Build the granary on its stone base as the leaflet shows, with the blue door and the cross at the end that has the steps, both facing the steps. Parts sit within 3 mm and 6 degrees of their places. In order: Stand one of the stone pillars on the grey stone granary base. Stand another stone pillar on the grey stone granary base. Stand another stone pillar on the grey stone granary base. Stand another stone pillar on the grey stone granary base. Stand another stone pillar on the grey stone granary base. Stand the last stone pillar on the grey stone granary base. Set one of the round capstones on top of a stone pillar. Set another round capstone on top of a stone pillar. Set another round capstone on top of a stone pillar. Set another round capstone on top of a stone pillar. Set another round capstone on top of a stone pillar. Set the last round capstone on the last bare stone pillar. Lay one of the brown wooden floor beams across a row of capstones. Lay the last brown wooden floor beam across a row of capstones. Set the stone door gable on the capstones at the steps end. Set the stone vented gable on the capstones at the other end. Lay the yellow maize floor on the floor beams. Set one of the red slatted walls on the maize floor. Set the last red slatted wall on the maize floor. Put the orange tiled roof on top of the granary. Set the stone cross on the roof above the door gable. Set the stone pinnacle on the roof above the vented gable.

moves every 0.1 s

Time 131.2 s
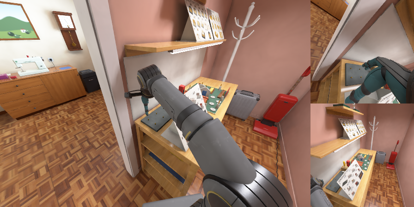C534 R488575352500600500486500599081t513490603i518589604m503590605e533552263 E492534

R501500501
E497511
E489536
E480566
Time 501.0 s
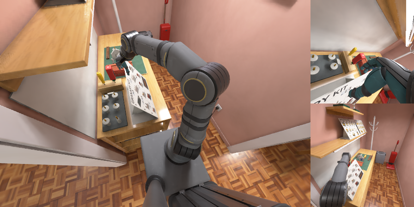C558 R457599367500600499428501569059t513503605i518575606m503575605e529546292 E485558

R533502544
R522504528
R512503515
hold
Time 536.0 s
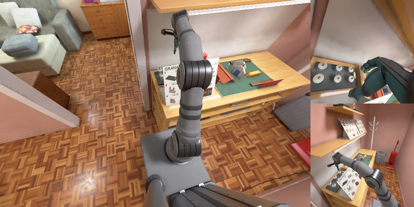C558 R533594410499600501541500591059t513503605i518575605m503575605e528554307 E485558

B500468500
B500463500
R501500500 B500458500
B500454500
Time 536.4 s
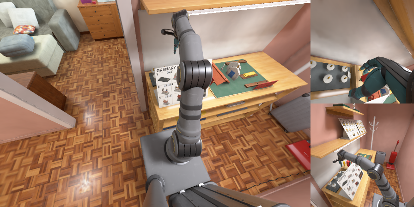C558 R533594410499600501541500591059t513503605i518575605m503575605e528554307 E485558

B500450500
B500445500
B500441500
B500438500
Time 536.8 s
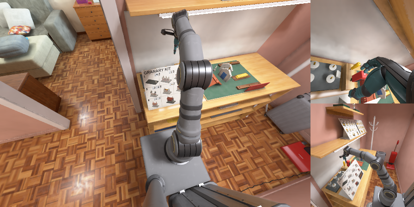C558 R533594410499600501541500591059t513503605i518575605m503575605e531554308 E485558

B500435500
B500432501
B500429501
B500427500
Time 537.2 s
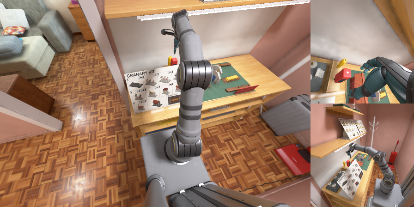C558 R533594410499600501540500591059t513503605i518575605m503575605e528554307 E485558

B499425500
B499424500
B500423500
B500423500
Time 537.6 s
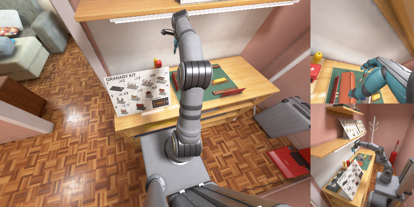C558 R533594410499600501540500591059t513503605i518575605m503575605e528554307 E485558

B500422500
B500422500
B500423500
B500424500
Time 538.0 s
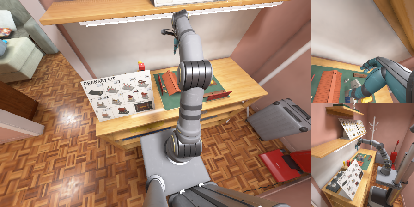C559 R533594410499600500540500591059t513503605i518575605m503575605e527554307 E485558

B500425500
B500427500
B500429500
B500431500
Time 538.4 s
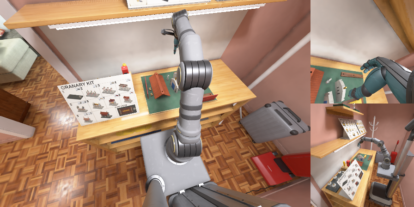C559 R533594410499600500540500591059t513503605i518575605m503575605e531554308 E485558

B500434501
B500438501
B500441500
B499444500
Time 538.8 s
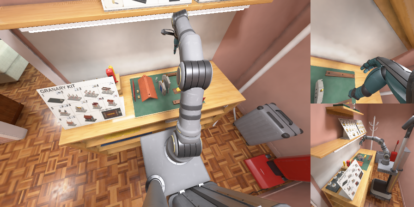C559 R533594410499600500540500591059t513503605i518575605m503575605e528554307 E485558

B499448500
B500453500
B500458500
B500462500
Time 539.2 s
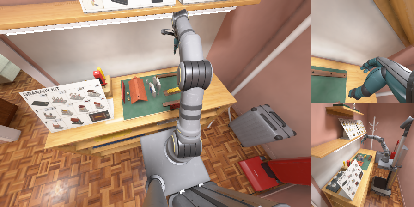C559 R533594410499600500540500591059t513503605i518575605m503575605e527554307 E485558

B500467500
B500472500
B500477500
B500482500
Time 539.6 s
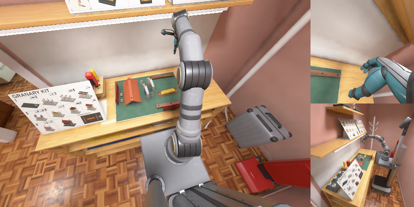C559 R533594410499600500540500591059t513503605i518575605m503575605e527554307 E485558

B500488500
B500494500
hold
hold
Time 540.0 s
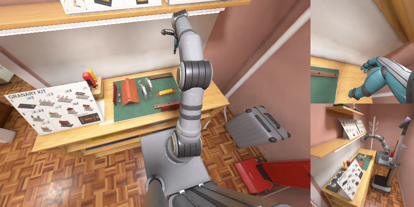C559 R533594410499600500540500591059t513503605i518575605m503575605e527554307 E485558

hold
hold
R496512505500498500500t500502500i500497500m500497500
R490526509500495500500t500504500i500495500m500495500
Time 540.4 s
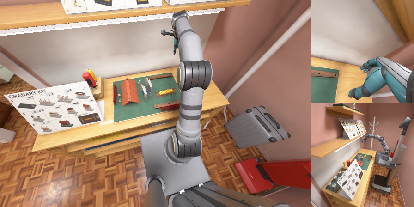C558 R533596411499600500540500592057t513504605i518573605m503574605e528554307 E485558

R484543515500491500500i500495500
R481553518500487500500t500504500i500496500m500495500
R479559520500485500500t500503500
R478562521500483500500t500504500
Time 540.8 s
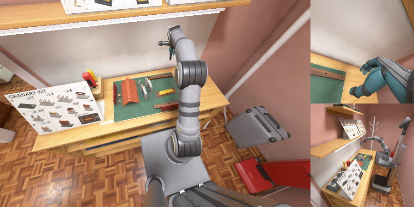C559 R527612416499600500527500596048t513508605i518569605m503569605e527558311 E485558

R477563521500481500500i500497500
R477563521500480500500t500501500i500499500
R477563521500480500500t500502500i500498500m500499500
R477563522501480500500t499500500i500501500m501500500
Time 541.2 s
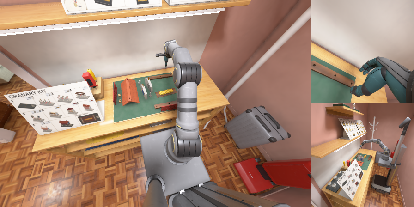C559 R520629422500600499508501600045t513510605i518567605m503568605e528566320 E485558

R477564521501481500500m501500500
R479563520501482500500m500501500
R481559518501485500500
R485554515501487500500
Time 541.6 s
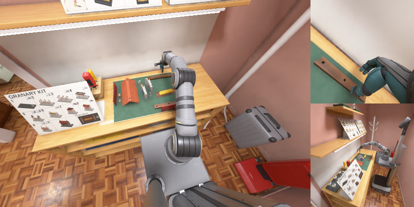C559 R512652429500600500487500599045t512510605i518568605m504568605e529579329 E485558

R489545511501490500500
R493536507
R497526503
R498517501500498500500
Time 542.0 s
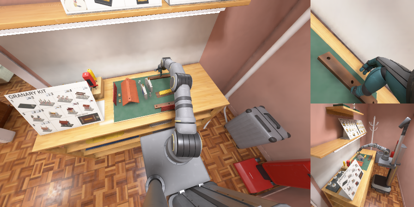C559 R510663431500600500480500598045t512510605i518568605m503569605e529590333 E485558

R499510500500499500500
R500505500
hold
R501501500
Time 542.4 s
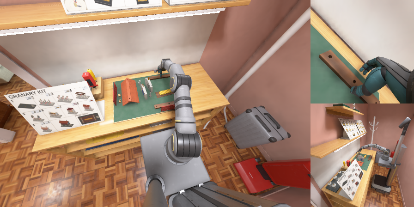C559 R510665432500600500479500598045t512510605i518568605m503569605e529592333 E485558

hold
hold
hold
R501508501
R502516501
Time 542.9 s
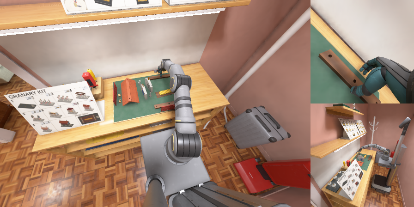C559 R510666432500600500479500598045t512510605i518568605m503569605e529592334 E485558

R502521501
R502520501
R501513500
R501507500
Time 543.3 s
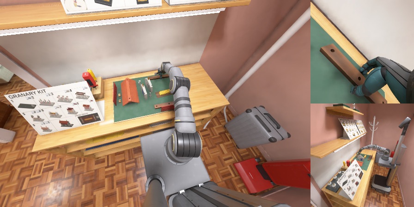C559 R511672432500600500479500598045t512510605i518568605m503569605e529597334 E485558

hold
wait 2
Rt500503500i500497500m500497500
Rt500505500i500495500m500495500
hold
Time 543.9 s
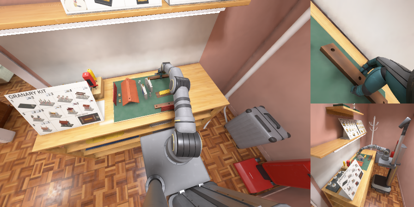C559 R511673432500600500479500598041t512512605i518566605m503566605e529597335 E485558

Rt500505500i500495500m500495500
Rt500505500i500495500m500495500
Ri500495500m500495500
Rt500505500i500495500m500495500
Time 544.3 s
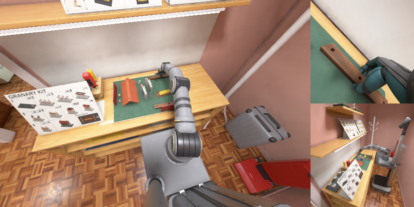C559 R511673432500600500479500598031t512517605i518560605m503560605e529597335 E485558

Rt500501500i499500500m500495500
Rt501506499i500497500m500499500
Rt501511498i500494499m500498499
R500498500t501516496i500491498m500497498
R500489500
R500477500t501516496i499490497m500494498
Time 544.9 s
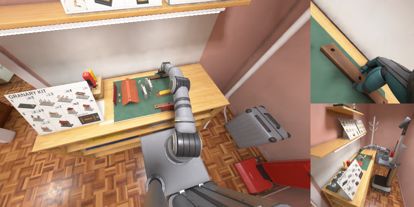C559 R511672432500600500479500598027t513519605i518559606m503560605e529597334 E485558

R500461498500495500500t501515496i499489497
R500449496500490500500
R499440491500484500500
R498437486500480501500
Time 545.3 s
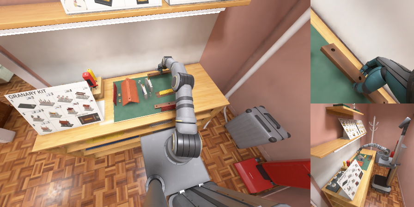C559 R510658431500600500471500596027t512519605i517559605m503559605e532589332 E485558

R497439479500477501500
R496443474500475500500
R495448469500475500500
R494453465499475500500
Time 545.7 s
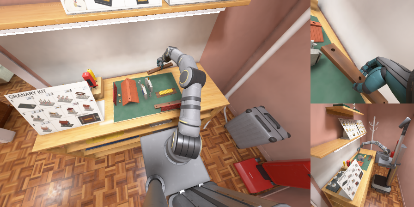C559 R509640424500600501448499585027t512519604i517559605m503559605e539578327 E485558

R494458462499475500500
R494462460499475500500
R493465459499475500500
R493466458499475500500e518481478
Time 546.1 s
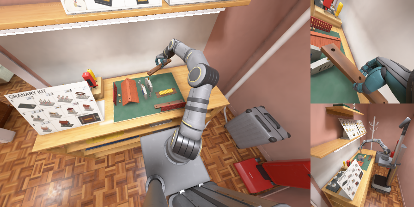C559 R507627412501600501427500568027t512519604i517559605m503559605e545569320 E485558

R493466457499475501500
R493466456499476501500
R493464454499476501500
R492463453499476500500
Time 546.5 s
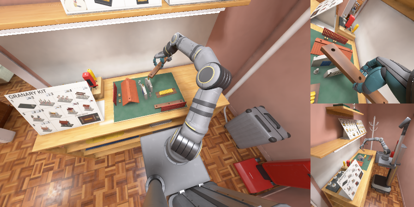C559 R505617398500600501412500547027t512519604i517559605m503559605e549563313 E485558

R492461451499476500500
R491461450499477500500
R492464453499480500500
R493469459499484500500
